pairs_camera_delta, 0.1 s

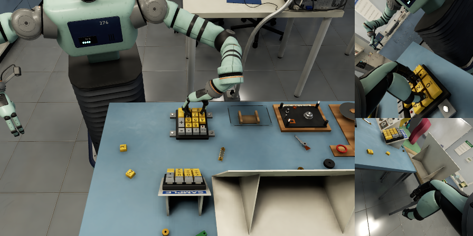R -482 27 868, 3 71 70, 52 59 -62, 32, tips 13 17 105, 18 62 105, 3 62 106. L 63 -23 1030, -4 69 72, 100 2 3, 36, tips 12 -13 104, 17 -62 105, 3 -62 106. Base. Camera 1575, 0 -69 -72

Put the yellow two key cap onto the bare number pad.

R: thumb thumb_x=+0 thumb_y=+0 thumb_z=+0 index index_x=+0 index_y=+1 index_z=+0 middle middle_x=+0 middle_y=+0 middle_z=+0 | L: position x=-2 y=-1 z=-1 rotation rx=+0.0 ry=+0.0 rz=+0.0 grip=+2 thumb thumb_x=+0 thumb_y=+1 thumb_z=+0 index index_x=+0 index_y=+0 index_z=-1 middle middle_x=+0 middle_y=-1 middle_z=+0 | base forward=+0 left=+0 turn_left=+0.0
